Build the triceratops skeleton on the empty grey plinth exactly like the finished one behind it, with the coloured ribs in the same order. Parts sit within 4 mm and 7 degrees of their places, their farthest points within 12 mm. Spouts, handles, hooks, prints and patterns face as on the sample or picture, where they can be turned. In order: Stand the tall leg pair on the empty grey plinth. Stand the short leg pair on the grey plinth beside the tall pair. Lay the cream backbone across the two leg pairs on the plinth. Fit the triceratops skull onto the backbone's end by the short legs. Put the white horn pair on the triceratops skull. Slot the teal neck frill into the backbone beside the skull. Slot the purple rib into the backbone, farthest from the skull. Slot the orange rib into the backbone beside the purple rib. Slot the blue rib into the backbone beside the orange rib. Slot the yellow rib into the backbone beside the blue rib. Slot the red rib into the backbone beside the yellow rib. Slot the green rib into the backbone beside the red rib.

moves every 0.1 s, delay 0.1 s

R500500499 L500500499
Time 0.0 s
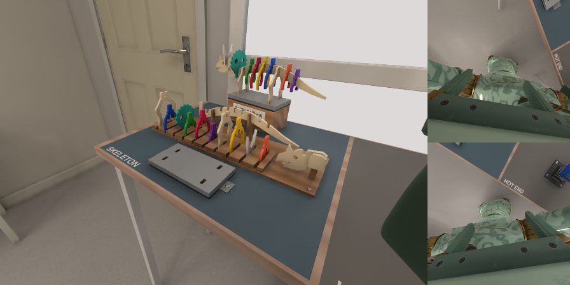C530 R527512259500600499600500510110e589491274 L469506252500600500599500510110e406489255 E494530

hold
L500500500
hold
R500500500e501498501 Le499499502
Re503498501
hold
Re501498501 Le499499502
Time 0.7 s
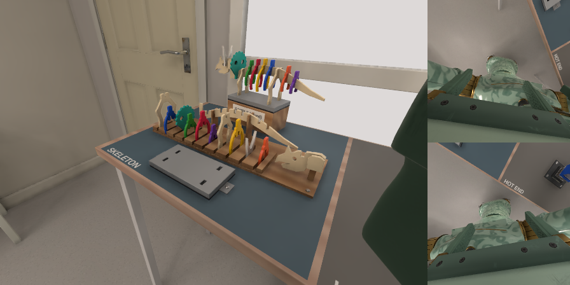C530 R527514260500600499600500510110e590492275 L469508253500600500599500510110e406490256 E494530

Re502496501 Le498497502
R500499499e502495501 Le498496502
Re502496501 Le498497503
Re503496501 L500501501e498497503
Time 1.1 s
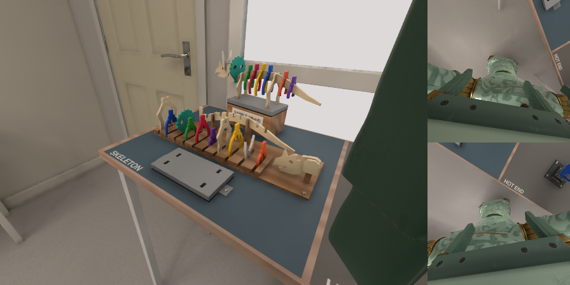C530 R526518262500600499600500510110e590494278 L468512256500600500599500510110e405493259 E494530

Re503495500 Le498496502
Re503494499 Le498496501
Re503494499 Le497495501
Re504493499 Le497495500
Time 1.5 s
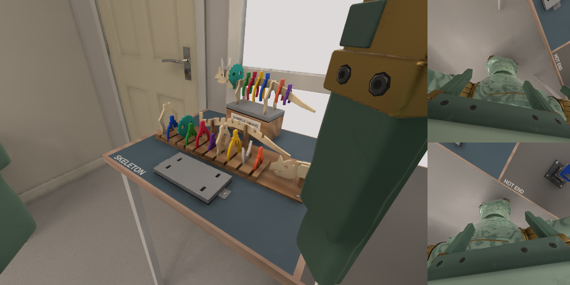C530 R526524265500600499599500510110e591498281 L468518259500600499599500510110e404497264 E494530

Re504492499 Le497494500
R500500500e504493499 Le497494500
Re504492498 Le497494499
Re504492497 Le497494498
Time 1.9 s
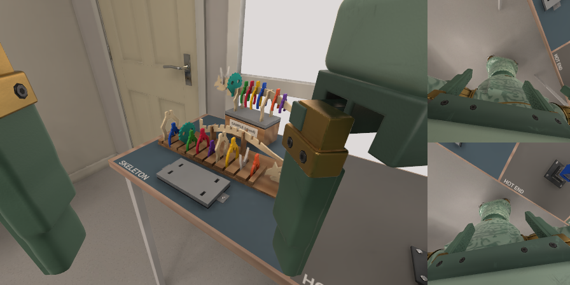C530 R526532270500600499600500510110e592503285 L468526264500600500599500510110e402503268 E494530

Re504492497 Le497493498
Re504491497 Le497493497
R500499499e504491497 Le497493497
Re504491497 Le497493496
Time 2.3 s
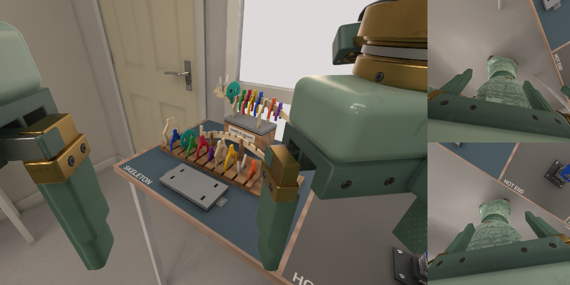C530 R525540275500600499599500510110e593508289 L467534268500600499600500510110e401508272 E494530

Re504491496 Le497492496
Re504491496 Le497493496
Re503492496 Le497492497
Re503491496 Le497492496
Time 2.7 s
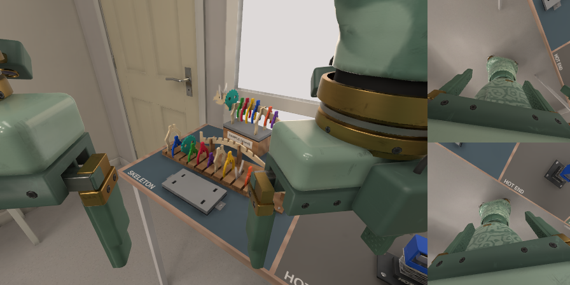C530 R525549279500600499599500510110e594512292 L467543273500600499600500510110e399514275 E494530

Re504490496 Le497491495
R500499499e503489495 Le497490495
Re503489495 Le497490495
Re503491496 Le498492495
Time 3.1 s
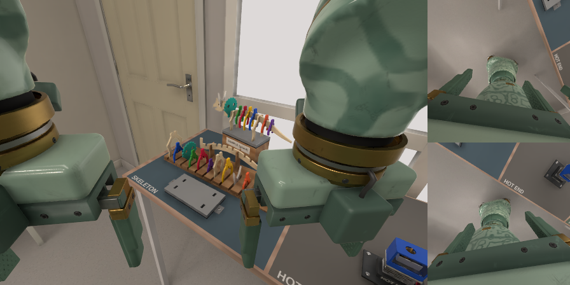C530 R524558284500600499599500510110e594518295 L466552278500600499600500510110e397520278 E494530

R500499500e502493497 Le499493495
Re502491496 Le498493495
Re503489495 Le499490494
Re503489495 Le499490494
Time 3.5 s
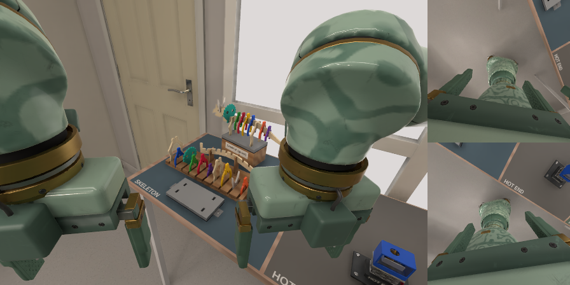C530 R524566288500600499599500510110e595522297 L466560282500600499600500510110e396525279 E494530

Re503490495 L501499499e498490494
R499499500e502489495 Le498490494
R499499500500500501500e502488495 Le499490494
Re502489495 Le498490494
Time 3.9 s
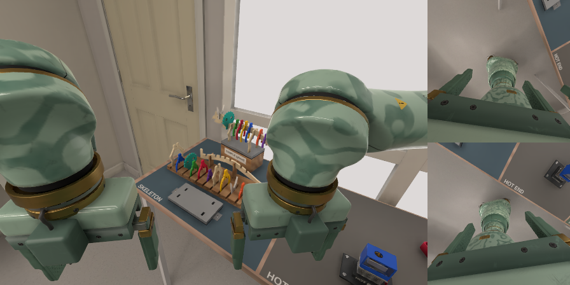C530 R523576292500600499599500510110e595527300 L466570286500600499600500510110e394530281 E494530

Re502490496 Le498490494
Re501491496 Le499491495
Re500490496 Le499491495
R500498499e500490496 Le499491495
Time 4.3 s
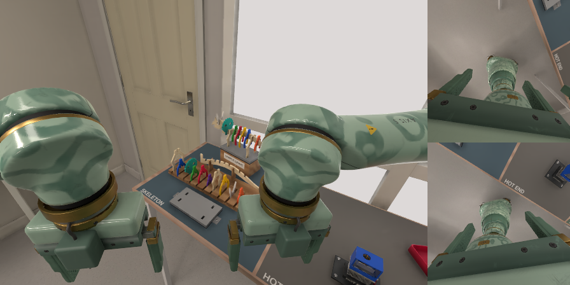C530 R523585296500600499599500510110e596532301 L465579289500600499600500510110e393535283 E494530

Re500490497 L500499499e499490494
Re500489496 Le499490494
R500499500e500488496 Le499489494
Re499489496 Le500489495
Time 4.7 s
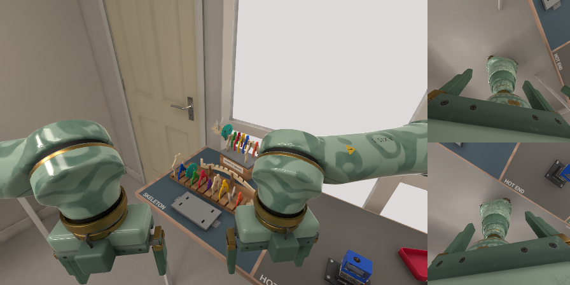C530 R523594299500600499599500510110e595536303 L465587292500600499600500510110e393540284 E494530

Re499490497 Le500490495
Re499490497 Le500491495
R499499500e499491497 L500498500e500491496
Re499492498 Le500492496
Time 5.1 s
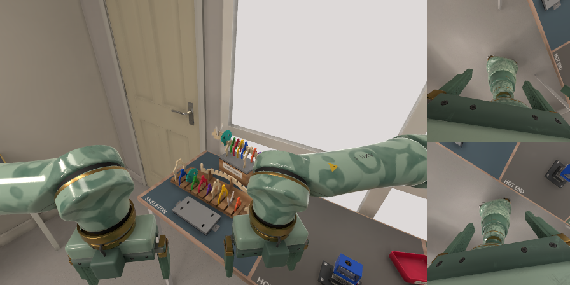C530 R523603302500600499599500510110e595541304 L465597295500600500600500510110e393545284 E494530

Re500493498 Le500493497
R500499500500501500500e500493498 Le500493497
Re500494498 Le500494497
R500498500e500494498 Le500494497
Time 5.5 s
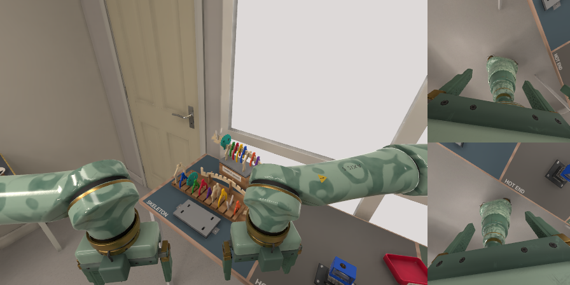C530 R522609303500600499600500510110e594544305 L464603297500600499600500510110e392548285 E494530

Re500495498 Le500494498
Re500495499 Le500495498
hold
Re500496499 Le500497499
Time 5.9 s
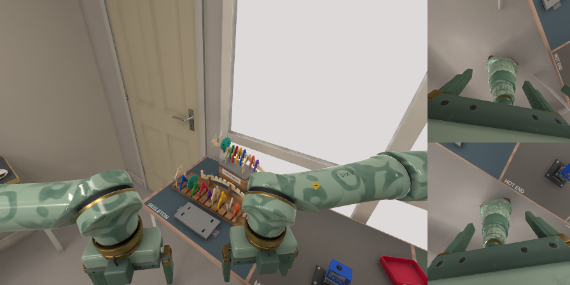C530 R522614304500600499600500510110e594547306 L464608298500600500600500510110e393551285 E494530

hold
Re500497499 L500498499e500497499
R500499499 L500499499e500498499
hold
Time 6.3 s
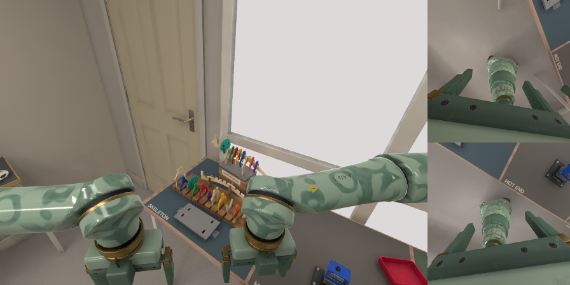C530 R522616305500600499600500510110e594548306 L464609298500600500600500510110e393552285 E494530

hold
hold
hold
hold
B501502499
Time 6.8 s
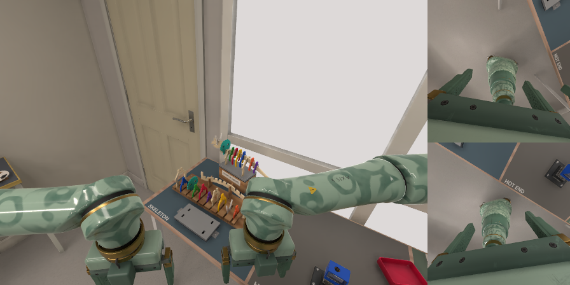C530 R522616305500600499600500510110e594548306 L464610299500600500600500510110e393552285 E494530

B503505496
B506509493
B509513491
B511517489
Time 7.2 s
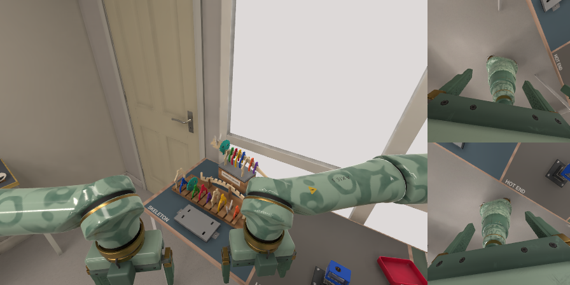C530 R522616305500600499600500510110e594548306 L464610299500600500600500510110e393552285 E494530

B513520486
B515524483
B517527481
B519530479
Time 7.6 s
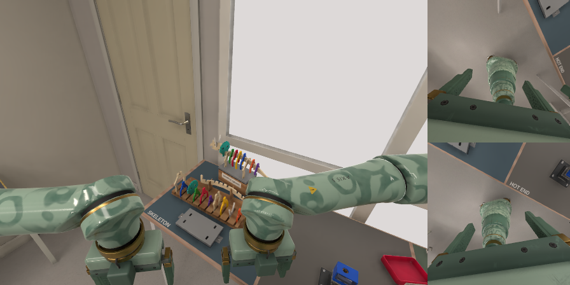C530 R522616305500600499600500510110e594548306 L464610299500600500600500510110e393552284 E494530

B522532477
B524535475
B525538473
B526540472
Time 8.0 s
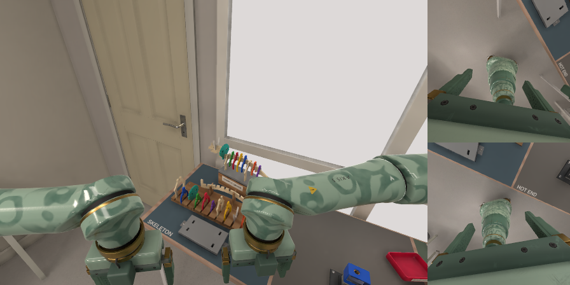C530 R522616305500600499600500510110e595548306 L464610299500600500600500510110e394552283 E494530

B528542470
B530544469
B531545468
B531546467
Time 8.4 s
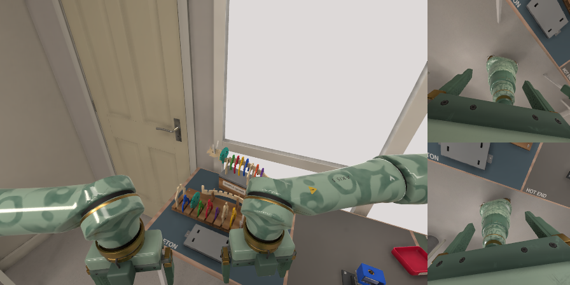C530 R522616305500600499600500510110e595548306 L464610299500600500600500510110e394552283 E494530

B532547466
B532548466
B533549466
B533549465
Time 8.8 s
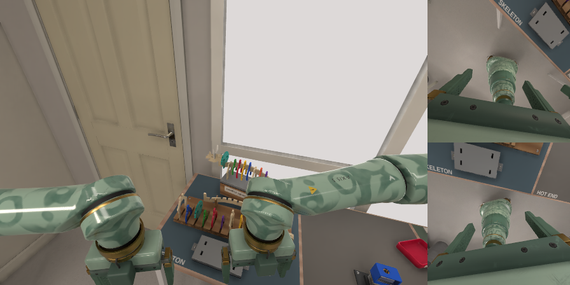C530 R522616305500600499600500510110e595548306 L464610299500600500600500510110e394552283 E494530

B533548465
B532547466
B531547467
B531546467
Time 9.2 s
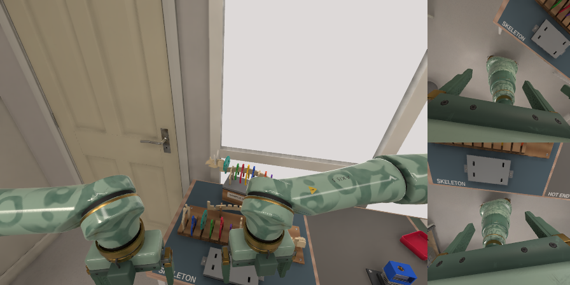C530 R522616305500600499600500510110e595548306 L464610299500600500600500510110e394552282 E494530

B530545468
B529544469
B528542471
B526539472
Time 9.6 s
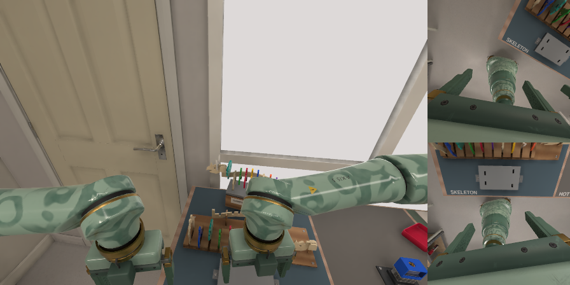C530 R522616305500600499600500510110e595548306 L464610299500600500600500510110e394552283 E494530

B525537474
B523535475
B521532477
B519529479
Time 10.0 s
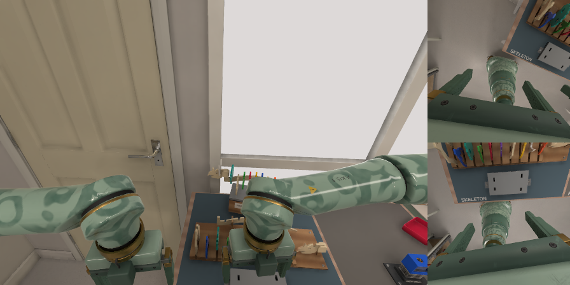C530 R522616305500600499600500510110e595548306 L464610299500600500600500510110e394552283 E494530

B517526482
B515523484
B513519487
B510516489
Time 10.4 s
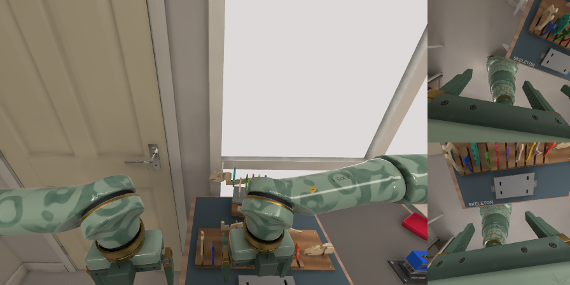C530 R522616305500600499600500510110e595548306 L464610299500600500600500510110e394552284 E494530

B508512491
B505509494
B503505497
hold
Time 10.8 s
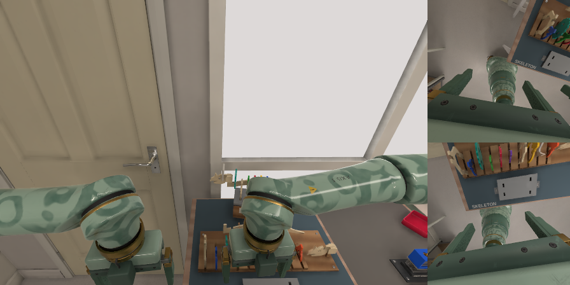C530 R522616305500600499600500510110e594548306 L464610299500600500600500510110e393552285 E494530

hold
hold
E493507
E471528
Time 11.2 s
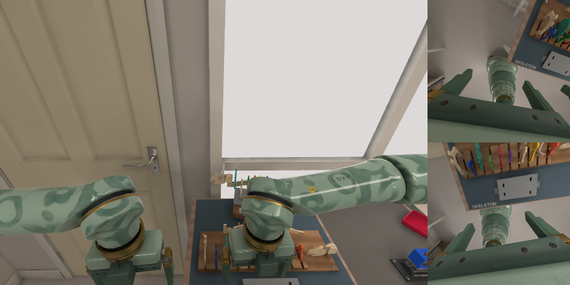C530 R522616305500600499600500510110e593548306 L464610299500600500600500510110e392552285 E494530

E442557
E420579
E418581
E439559
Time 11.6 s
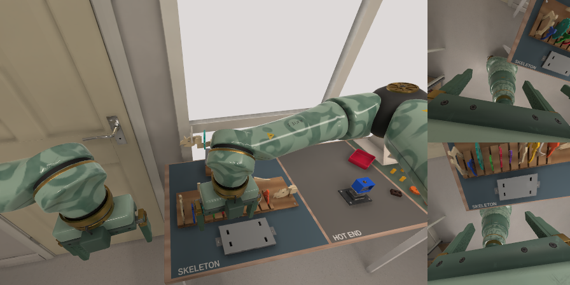C543 R504611310500600499595500532110e574543327 L449605290500600500595500532110e382547261 E481543

hold
hold
hold
hold
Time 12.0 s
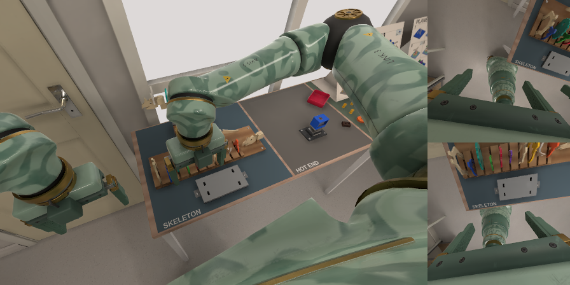C552 R491608311500600499588500547110e557540339 L440602283500600500588500547110e379544243 E472552

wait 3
L501500499
L503501498499498498500
L507502496499495495500e499502497
L510503495498491493500e498502496
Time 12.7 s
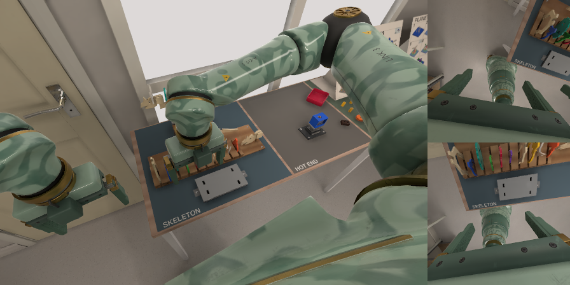C552 R491608311500600499588500547110e557540339 L440602282502600499587499549110e379545243 E472552

L514504492497488490500e497503494
L519505490495484487500e497506493
L523503489493481485500e496508491
L527501488491477482500e496509489
